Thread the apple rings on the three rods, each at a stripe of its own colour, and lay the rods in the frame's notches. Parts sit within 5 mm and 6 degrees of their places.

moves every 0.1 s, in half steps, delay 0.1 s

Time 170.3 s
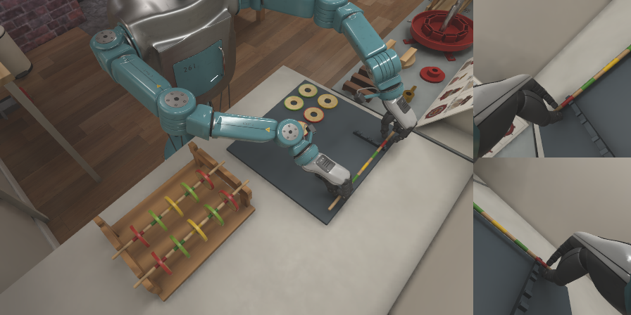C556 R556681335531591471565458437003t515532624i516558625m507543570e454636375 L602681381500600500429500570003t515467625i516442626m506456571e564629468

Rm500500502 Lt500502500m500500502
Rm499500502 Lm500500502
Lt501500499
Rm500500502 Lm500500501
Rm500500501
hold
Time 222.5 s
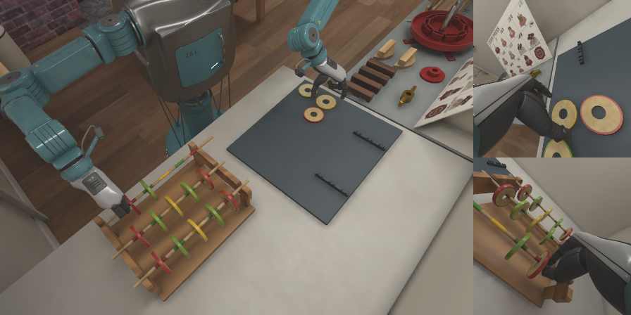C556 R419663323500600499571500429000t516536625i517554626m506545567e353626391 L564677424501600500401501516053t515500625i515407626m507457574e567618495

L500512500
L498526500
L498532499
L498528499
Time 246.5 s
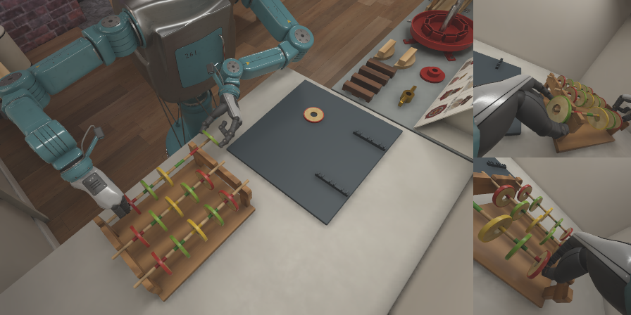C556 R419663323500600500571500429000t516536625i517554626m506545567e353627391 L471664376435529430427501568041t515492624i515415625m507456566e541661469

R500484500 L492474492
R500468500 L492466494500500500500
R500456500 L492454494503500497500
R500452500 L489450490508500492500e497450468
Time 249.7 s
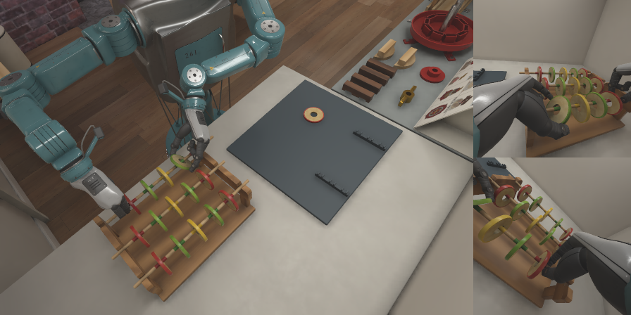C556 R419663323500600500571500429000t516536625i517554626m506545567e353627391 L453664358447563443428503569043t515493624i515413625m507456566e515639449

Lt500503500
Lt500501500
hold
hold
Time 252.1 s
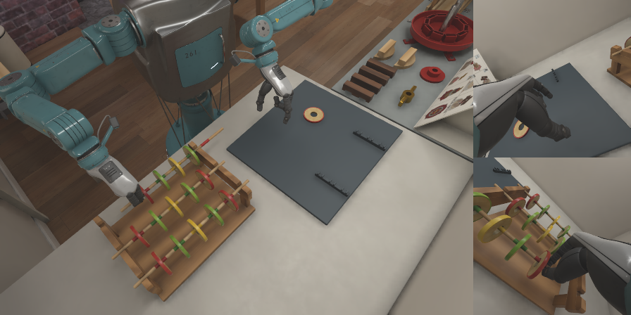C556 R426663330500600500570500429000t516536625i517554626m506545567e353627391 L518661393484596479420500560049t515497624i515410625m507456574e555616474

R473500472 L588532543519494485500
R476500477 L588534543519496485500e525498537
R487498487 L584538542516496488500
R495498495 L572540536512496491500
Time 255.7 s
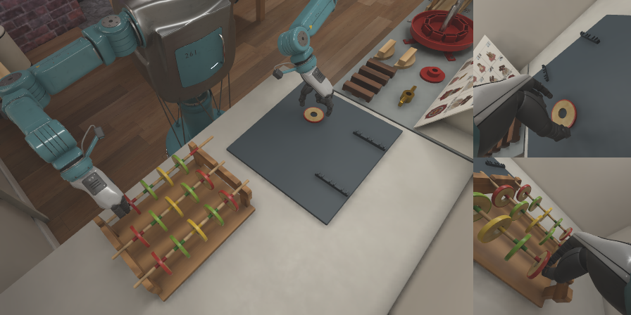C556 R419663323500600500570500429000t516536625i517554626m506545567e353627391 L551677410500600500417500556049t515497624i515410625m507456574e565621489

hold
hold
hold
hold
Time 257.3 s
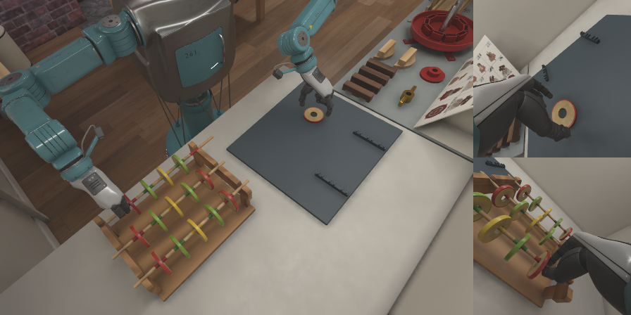C556 R419663323500600500570500429000t516536625i517554626m506545567e353627391 L551677410500600500417500556049t515497624i515410625m507456574e565621489

hold
hold
hold
hold
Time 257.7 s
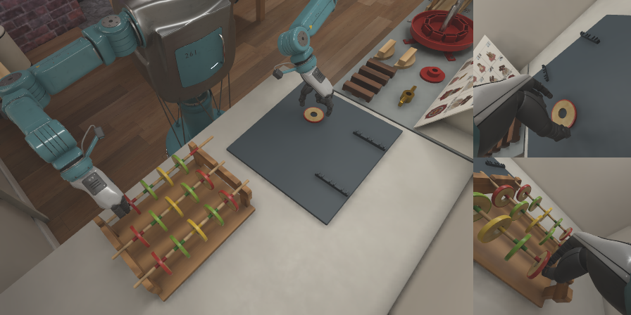C556 R419663323500600500570500429000t516536625i517554626m506545567e353627391 L551677410500600500417500556049t515497624i515410625m507456574e565621489

hold
hold
hold
hold
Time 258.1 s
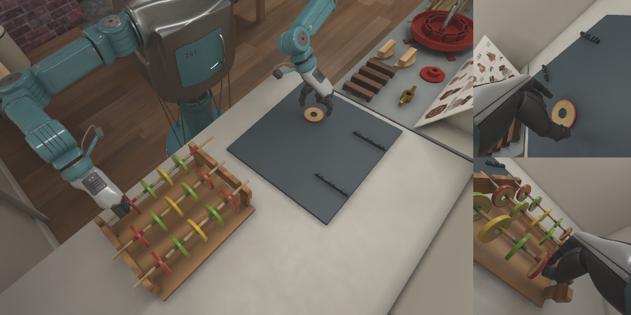C556 R419663323500600500570500429000t516536625i517554626m506545567e353627391 L551677410500600500417500556049t515497624i515410625m507456574e565621489

L500512500t500502500i500497500
L500522500
L500528500t500502500
L500524500
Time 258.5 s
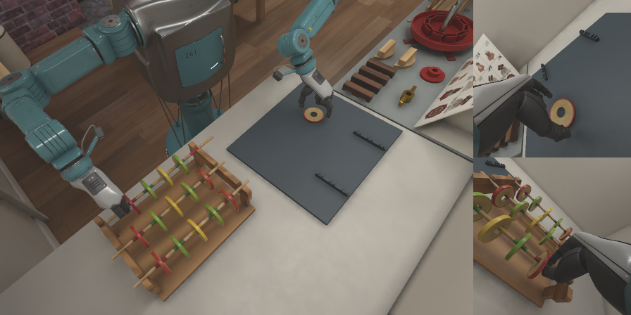C556 R419663323500600500570500429000t516536625i517554626m506545567e353627391 L551679410500600500417500556051t515498624i515408625m507456574e565622489

L500516500
hold
hold
hold
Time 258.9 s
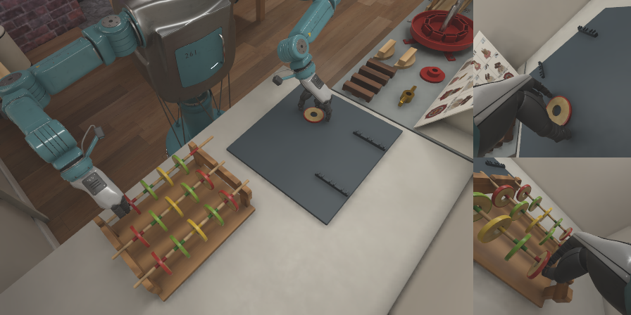C556 R419663323500600500570500429000t516536625i517554626m506545567e353627391 L551683410500600500417500556052t515499624i515407625m507456574e565624489

hold
hold
Lt500495500i500505500
Lt500489500i500511500
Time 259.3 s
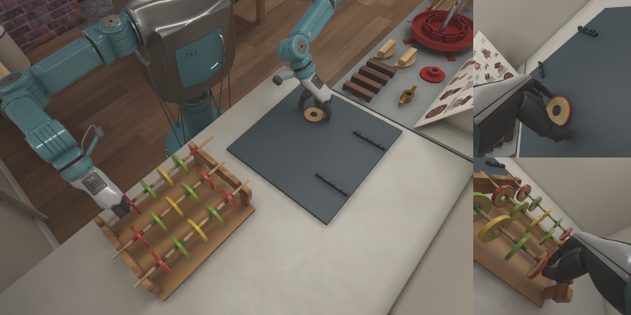C556 R419663323500600500570500429000t516536625i517554626m506545567e353627391 L551683410500600500417500556052t515499624i515407625m507456574e565624489

Lt500489500i500512500
Lt500499500i500501500
Lt501496500i501503500m500500498
Lm500500497
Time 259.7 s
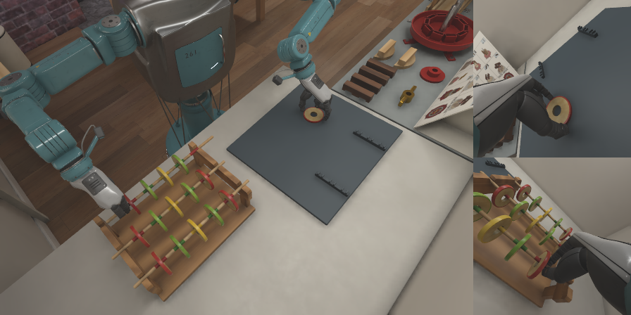C556 R419663323500600500570500429000t516536625i517554626m506545567e353627391 L551683410500600500417500556042t515492624i515415625m507456574e565624489

L498490499498500500500t500495500i500505500m500500497
L491472496497500503500t500495500i500505500m500500497
L473456492488502511500t500495500i500506500m500500497e502478508
L449452485476506520500m500500497
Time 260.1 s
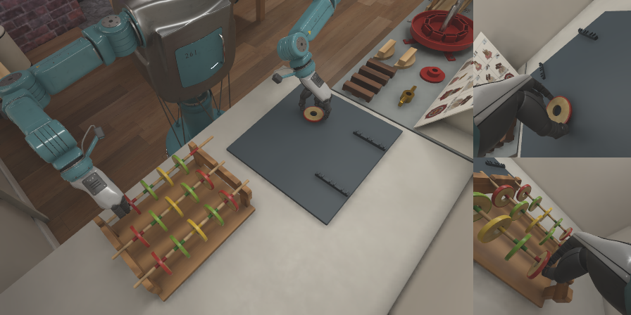C556 R419663323500600500570500429000t516536625i517554626m506545567e353627391 L550680410499600498417500556041t515492624i515416625m507456571e565623489

L425454477466506529500t500494500m500500497
L409462470461508534500
L398470467461508534500
L391478464462508532500e491528480
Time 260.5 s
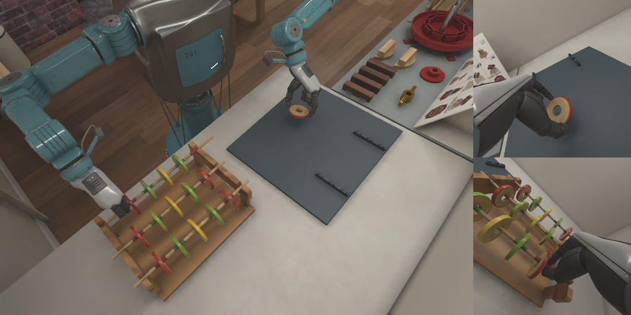C556 R419663323500600500570500429000t516536625i517554626m506545567e353627391 L535671404480595477420498560040t515491624i515416625m507456567e567623491

L386484463462506532500e484534469
L386488463462508532500e482544465
L386488463462508532500e474556461
R500500500 L388488461462508532500e467564456
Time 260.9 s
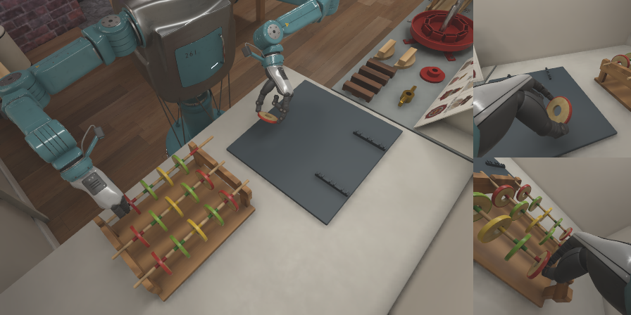C556 R419663323500600500570500429000t516536625i517554626m506545567e353627391 L510666396458578454424498565040t515491624i515416625m507456567e564631485

L390490462464506531500e459568456
L399492462468506528500e453572460
L416496465471506525500e453568468
L441506467476504520500e460560479
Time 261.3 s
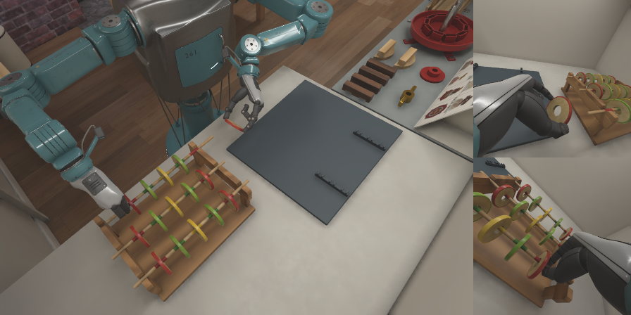C556 R419663323500600500570500429000t516536625i517554626m506545567e353627391 L487663387441553439428499569040t515491625i515416625m507456567e555644476

L467510475484502512500e473542490
L487506489493502506500e487520497
Le498506500
hold
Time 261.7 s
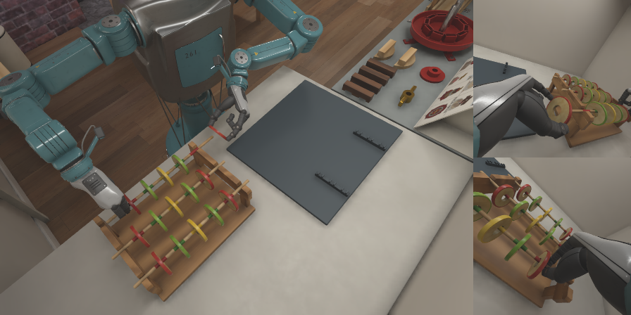C556 R419663323500600500570500429000t516536625i517554626m506545567e353627391 L478663381435540435430500571040t515491624i515416625m507456567e549653473

hold
L500500500
hold
hold
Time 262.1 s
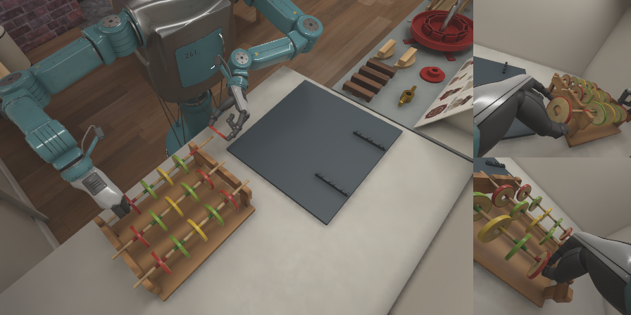C556 R419663323500600500570500429000t516536625i517554626m506545567e353627391 L478663381434539436430500571040t515491624i515416625m507456567e549654473

hold
hold
hold
hold
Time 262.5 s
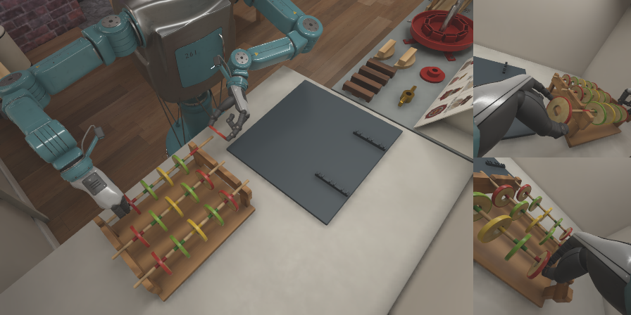C556 R419663323500600500570500429000t516536625i517554626m506545567e353627391 L478663381434539436430500571040t515491625i515416625m507456567e549654473

hold
L487500489495500505500
L476502479490500509500
L471502472486498511500e468530487
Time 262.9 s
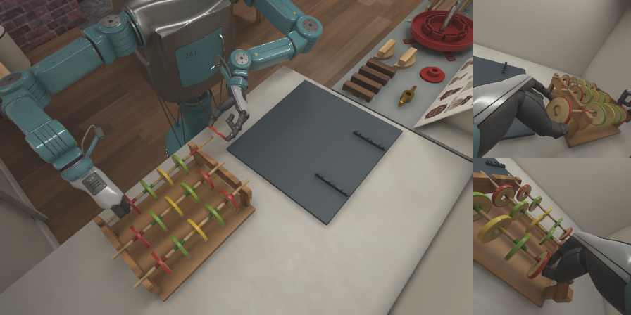C556 R419663323500600500570500429000t516536625i517554626m506545567e353627391 L477663381434538435430500571040t515491625i515416625m507456567e548655472

L471502474488500511500
R500498500 L477496481494500508500
R500496500 L487486487
R500482500 L492474492
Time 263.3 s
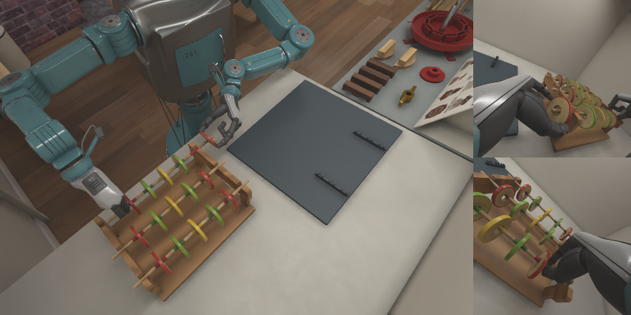C556 R419663323500600500570500429000t516536625i517554626m506545567e353627391 L471663375432528433430500571040t515491625i515416625m507456567e542660469

R500468500 L494464493
R500456500 L494454493503500495500e499460480
R498452499 L489450488506500492500e495444470
R487464487 L474462475510500489500e476444460
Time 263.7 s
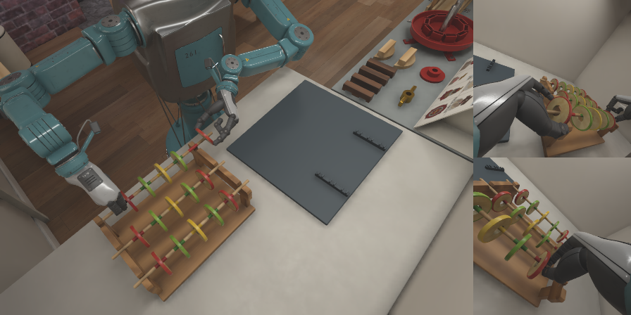C556 R419657323500600500570500429000t516536625i517554626m506545567e354626390 L470656373432529433429500571040t515491624i515416625m507456567e541655466

R476482475 L458480461512500489500e458448452
R468494469 L450490452511500487500e447438449
R470502470 L452498452511500487500e442440456
R481516480 L463512464508500492500e452468472
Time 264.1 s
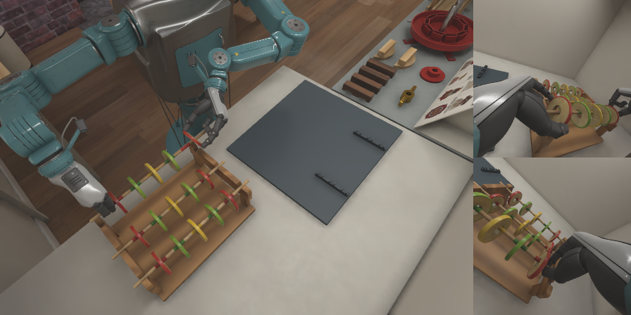C556 R415652319500600500570500429000t516536625i517554626m506545567e355626389 L462651366435540435430500571040t515491624i515416625m507456567e533643457

R489532490 L476530477505500495500
R495538497 L489540488503500497500
R500536500 L492536494503500497500
R500528500 L495528497506500492500
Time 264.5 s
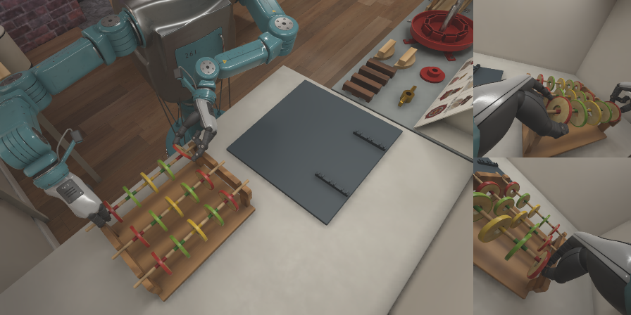C556 R412658316500600500570500429000t516536625i517554626m506545567e355626389 L456656360437546437430500571040t515491624i515416625m507456567e526640453

R500522500 L495522497511500487500
R500514500 L495516497518500481500e478466487
R500508500 L495510497522500478500e474458486
R500504500 L496508499515500486500e481474490
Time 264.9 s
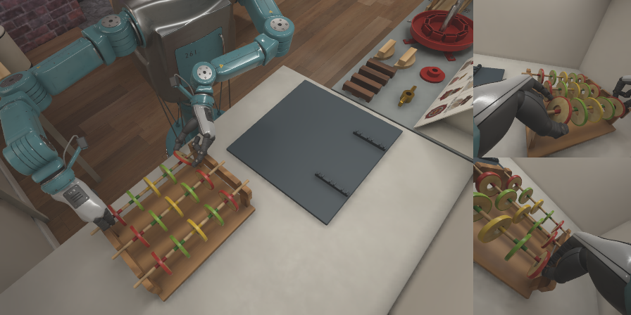C556 R412662316500600500570500429000t516536625i517554626m506545567e354627390 L455661360441556441430501571040t515491624i515416625m506456566e522638451

hold
L498506500
hold
hold
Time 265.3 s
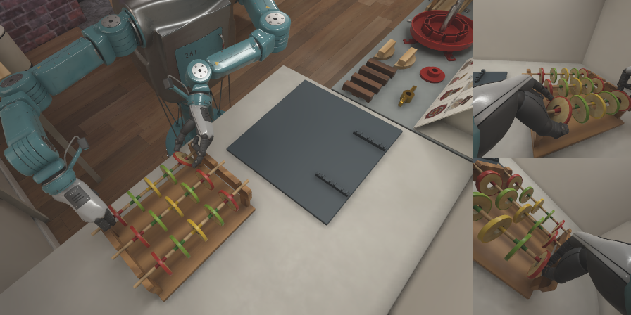C556 R412663316500600500570500429000t516536625i517554626m506545567e354627390 L455662360445564445430501571040t515491624i515416625m506456567e520634450

hold
hold
hold
hold
